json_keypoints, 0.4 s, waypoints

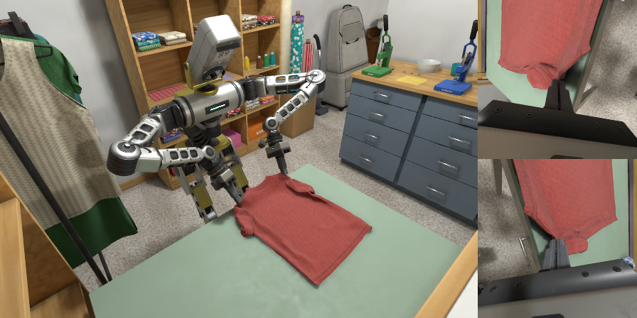R 386 -127 828, 62 19 -76, 78 -1 63, 2. L 386 118 830, 61 -20 -77, -78 0 -62, 2. Base. Camera 996 -536 1523, -67 47 -57, 61 79 -7
{"right": {"points": [311.8, -149.7, 919.4, 377.1, -126.5, 820.8, 394.4, -126.6, 834.7]}, "left": {"points": [312.8, 141.6, 922.3, 377.7, 118.0, 823.5, 394.8, 118.0, 837.2]}, "base": [0.0, 0.0, 0.000]}

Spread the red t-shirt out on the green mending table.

{"right": {"points": [305.2, -147.3, 896.9, 370.2, -126.3, 797.8, 386.0, -126.4, 810.2]}, "left": {"points": [306.2, 138.5, 900.3, 370.9, 117.8, 800.9, 386.6, 117.7, 813.2]}}
